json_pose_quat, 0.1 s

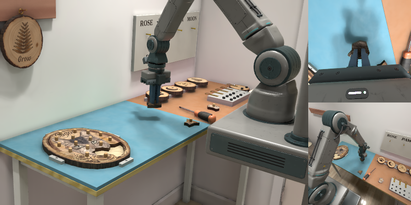R 541 -75 859, 1 0 -100, -38 -93 0, 9. Base. Camera -277 1208 1331, 51 -80 -30, -83 -55 6
{"arm": {"position": [0.541, -0.075, 0.859], "rotation": [0.002, -0.981, 0.193, -0.002], "gripper": 0.009}, "base": [0.000, 0.000, 0.000]}

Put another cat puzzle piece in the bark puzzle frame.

{"arm": {"position": [0.526, -0.019, 0.859], "rotation": [0.002, -0.991, 0.133, 0.001], "gripper": 0.000}}
